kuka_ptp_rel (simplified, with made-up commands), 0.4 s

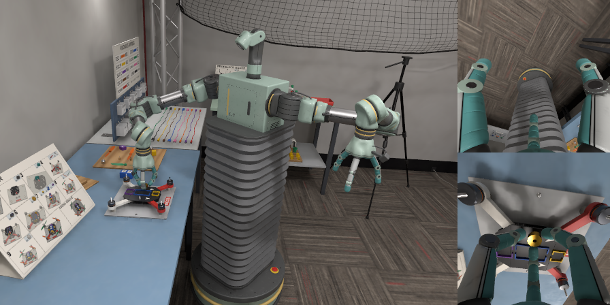R joints 66 40 -81 101 -142 106 99, 480 -203 60, 0 0 -100, -30 95 0, 30, tips 0 -24 147, 21 11 147, -20 11 146. L joints 93 110 -70 113 -138 143 -43, 204 579 304, 0 0 -100, 99 15 0, 142, tips 0 82 147, 71 -41 147, -71 -41 147. Torso joints 409. Base. Camera 1245 873 810, -71 -57 -41, -65 76 6

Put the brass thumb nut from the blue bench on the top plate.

R: PTP_REL {A1 3.22, A2 2.09, A3 -0.88, A4 3.72, A5 2.02, A6 1.73, A7 -5.13}
R: GRIP(36.2)
R: SET_thumb({thumb_x 0.0, thumb_y -2.7, thumb_z -0.2})
R: SET_index({index_x 1.8, index_y 1.6, index_z 0.1})
R: SET_middle({middle_x -3.0, middle_y 1.3, middle_z -0.9})
